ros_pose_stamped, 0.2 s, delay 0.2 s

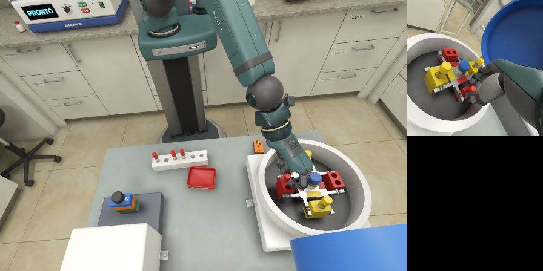R 696 277 163, 4 1 -100, 92 39 4, 24, tips 15 27 124, 24 66 126, 7 66 125. Base. Camera 900 64 669, -60 2 -80, 15 99 -8
pose: {position: {x: 0.6962, y: 0.2772, z: 0.1628}, orientation: {x: 0.550, y: 0.835, z: 0.014, w: 0.017}}
gripper: {position: 0.0239}
thumb: {thumb_x: 0.0148, thumb_y: 0.0274, thumb_z: 0.1243}
index: {index_x: 0.0241, index_y: 0.0664, index_z: 0.1258}
middle: {middle_x: 0.0068, middle_y: 0.0662, middle_z: 0.1252}
base: {forward: 0.0000, left: 0.0000, turn_left: 0.000}

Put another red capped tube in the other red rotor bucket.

pose: {position: {x: 0.6964, y: 0.2764, z: 0.1762}, orientation: {x: 0.551, y: 0.834, z: 0.014, w: 0.017}}
gripper: {position: 0.0256}
thumb: {thumb_x: 0.0148, thumb_y: 0.0263, thumb_z: 0.1246}
index: {index_x: 0.0241, index_y: 0.0673, index_z: 0.1260}
middle: {middle_x: 0.0068, middle_y: 0.0669, middle_z: 0.1255}
base: {forward: -0.0001, left: 0.0000, turn_left: 0.000}
